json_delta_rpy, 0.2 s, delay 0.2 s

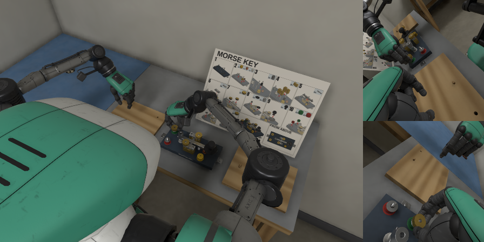R 525 82 47, 1 0 -100, 1 100 0, 15, tips 17 32 124, 20 66 126, 6 58 124, -10 43 56, -22 41 51. L 502 301 93, 0 0 -100, 6 100 0, 15, tips 15 -25 124, 15 -68 126, 6 -43 74, -10 -40 66, -21 -39 59. Base. Camera -45 -220 849, 58 28 -77, 44 -90 1

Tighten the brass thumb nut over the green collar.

{"right": {"grip": 0.02, "thumb": {"thumb_x": -5.5, "thumb_y": -29.1, "thumb_z": 15.0}, "index": {"index_x": -0.1, "index_y": 20.3, "index_z": 8.2}, "middle": {"middle_x": -0.2, "middle_y": 8.2, "middle_z": 4.5}}}
